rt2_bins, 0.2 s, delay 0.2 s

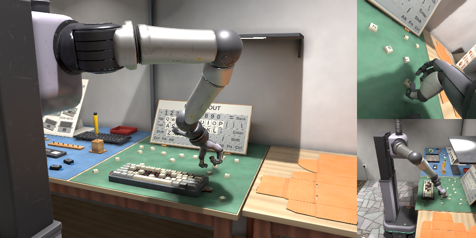R 460 -287 24, 0 0 -100, 77 -64 0, 13, tips 14 22 90, 14 57 92, 5 36 62, -8 33 55. Base. Camera -497 -587 421, 89 39 -22, 40 -92 -1

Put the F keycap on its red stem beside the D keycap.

0 126 129 124 128 128 128 215 128 128 128 128 128 128 128 128 128 128 128 128 128 128 128
